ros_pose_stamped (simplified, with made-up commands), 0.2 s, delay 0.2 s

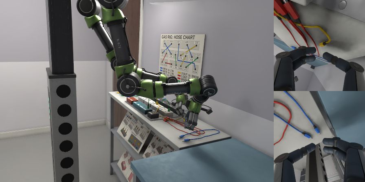R 414 -361 919, -31 1 -95, -43 -89 13, 16, tips 0 -17 130, 12 16 130, -12 16 131. L 570 -159 884, -17 -65 -74, 95 9 -29, 16, tips 0 17 129, 12 -16 131, -12 -16 131. Base. Camera -215 -1118 1334, 41 88 -24, 91 -42 3
right_pose: {position: {x: 0.4138, y: -0.3606, z: 0.9190}, orientation: {x: 0.960, y: -0.231, z: -0.152, w: 0.031}}
right_gripper: {position: 0.0163}
right_thumb: {thumb_x: 0.0000, thumb_y: -0.0174, thumb_z: 0.1295}
right_index: {index_x: 0.0115, index_y: 0.0160, index_z: 0.1305}
right_middle: {middle_x: -0.0115, middle_y: 0.0159, middle_z: 0.1305}
left_pose: {position: {x: 0.5696, y: -0.1588, z: 0.8839}, orientation: {x: 0.591, y: 0.724, z: -0.324, w: 0.150}}
left_gripper: {position: 0.0156}
left_thumb: {thumb_x: 0.0000, thumb_y: 0.0168, thumb_z: 0.1294}
left_index: {index_x: 0.0115, index_y: -0.0160, index_z: 0.1307}
left_middle: {middle_x: -0.0115, middle_y: -0.0160, middle_z: 0.1307}
base: {forward: 0.0000, left: 0.0000, turn_left: 0.000}

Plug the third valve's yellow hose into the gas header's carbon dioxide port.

right_pose: {position: {x: 0.4139, y: -0.3606, z: 0.9094}, orientation: {x: 0.960, y: -0.231, z: -0.152, w: 0.031}}
right_gripper: {position: 0.0165}
right_thumb: {thumb_x: 0.0000, thumb_y: -0.0171, thumb_z: 0.1296}
right_index: {index_x: 0.0115, index_y: 0.0161, index_z: 0.1306}
right_middle: {middle_x: -0.0115, middle_y: 0.0160, middle_z: 0.1305}
left_pose: {position: {x: 0.5694, y: -0.1587, z: 0.8739}, orientation: {x: 0.590, y: 0.724, z: -0.324, w: 0.150}}
left_gripper: {position: 0.0160}
left_thumb: {thumb_x: 0.0000, thumb_y: 0.0170, thumb_z: 0.1295}
left_index: {index_x: 0.0115, index_y: -0.0161, index_z: 0.1305}
left_middle: {middle_x: -0.0115, middle_y: -0.0161, middle_z: 0.1305}
